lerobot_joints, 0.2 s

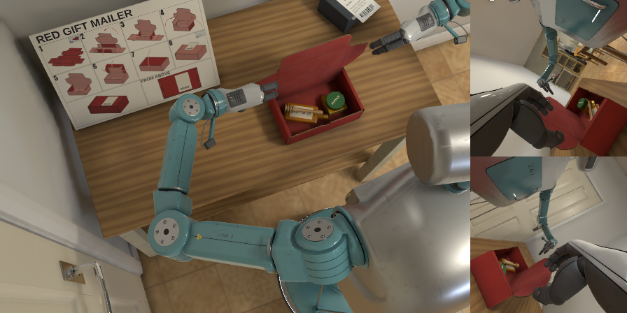R joints 46 57 -45 95 137 -61 -101, 464 -181 963, 24 60 -76, -23 80 56, 45, tips 15 17 124, 21 76 125, 4 77 125. L joints 55 54 -56 94 135 -57 -97, 471 150 953, 20 -56 -80, 22 82 -52, 45, tips 15 -17 125, 21 -76 126, 4 -77 126. Torso joints 300. Base. Camera 41 438 2139, 26 -13 -96, -42 -91 1
{"right_j1.pos": 45.6, "right_j2.pos": 57.3, "right_j3.pos": -45.1, "right_j4.pos": 94.8, "right_j5.pos": 136.8, "right_j6.pos": -60.9, "right_j7.pos": -101.1, "right_grip.pos": 47, "right_thumb_x.pos": 15.1, "right_thumb_y.pos": 16.6, "right_thumb_z.pos": 124.5, "right_index_x.pos": 21.0, "right_index_y.pos": 76.4, "right_index_z.pos": 125.2, "right_middle_x.pos": 4.0, "right_middle_y.pos": 77.0, "right_middle_z.pos": 124.9, "left_j1.pos": 54.6, "left_j2.pos": 54.4, "left_j3.pos": -56.1, "left_j4.pos": 93.9, "left_j5.pos": 134.8, "left_j6.pos": -57.2, "left_j7.pos": -96.9, "left_grip.pos": 47, "left_thumb_x.pos": 15.0, "left_thumb_y.pos": -16.8, "left_thumb_z.pos": 124.6, "left_index_x.pos": 21.1, "left_index_y.pos": -76.2, "left_index_z.pos": 125.9, "left_middle_x.pos": 4.0, "left_middle_y.pos": -76.9, "left_middle_z.pos": 125.9, "t1.pos": 299.5, "forward.pos": 0.0, "left.pos": 0.0, "turn_left.pos": 0.0}

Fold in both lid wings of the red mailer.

{"right_j1.pos": 50.1, "right_j2.pos": 51.7, "right_j3.pos": -46.7, "right_j4.pos": 86.4, "right_j5.pos": 138.4, "right_j6.pos": -70.9, "right_j7.pos": -109.2, "right_grip.pos": 47, "right_thumb_x.pos": 15.4, "right_thumb_y.pos": 17.2, "right_thumb_z.pos": 124.9, "right_index_x.pos": 21.0, "right_index_y.pos": 76.6, "right_index_z.pos": 125.3, "right_middle_x.pos": 4.0, "right_middle_y.pos": 77.2, "right_middle_z.pos": 125.0, "left_j1.pos": 56.7, "left_j2.pos": 49.1, "left_j3.pos": -54.4, "left_j4.pos": 84.2, "left_j5.pos": 137.2, "left_j6.pos": -68.9, "left_j7.pos": -105.6, "left_grip.pos": 47, "left_thumb_x.pos": 15.1, "left_thumb_y.pos": -16.6, "left_thumb_z.pos": 124.6, "left_index_x.pos": 21.1, "left_index_y.pos": -76.3, "left_index_z.pos": 125.9, "left_middle_x.pos": 4.1, "left_middle_y.pos": -76.9, "left_middle_z.pos": 125.9, "t1.pos": 299.4, "forward.pos": 0.0, "left.pos": -0.1, "turn_left.pos": 0.0}
